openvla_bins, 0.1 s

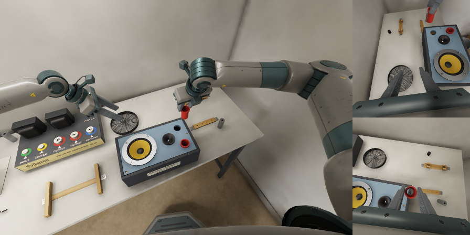R 38 -48 683, -15 30 94, 92 -31 24, 41. L -267 -21 696, 46 33 83, 47 70 -54, 56. Base. Camera 725, 0 -62 -79

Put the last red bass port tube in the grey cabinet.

124 133 127 128 127 126 59 128 128 128 128 128 128 112 128 128 128
